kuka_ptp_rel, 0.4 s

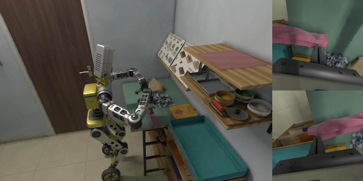R joints 85 52 -76 116 83 -96 63, 426 -198 953, 16 0 -99, 0 100 0, 3. L joints 91 10 -84 94 82 -95 83, 426 -31 952, 16 0 -99, 1 100 0, 3. Torso joints 366. Base. Camera 158 -1208 1826, 12 84 -53, 98 -17 -5

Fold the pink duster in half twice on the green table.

R: PTP_REL {A1 0.53, A2 2.49, A3 -3.34, A4 4.57, A5 3.49, A6 1.14, A7 2.87}
R: GRIP(4.3)
L: PTP_REL {A1 -2.22, A2 0.44, A3 -0.19, A4 4.37, A5 2.04, A6 -0.59, A7 4.10}
L: GRIP(5.7)
SET_torso({t1 -7.8})
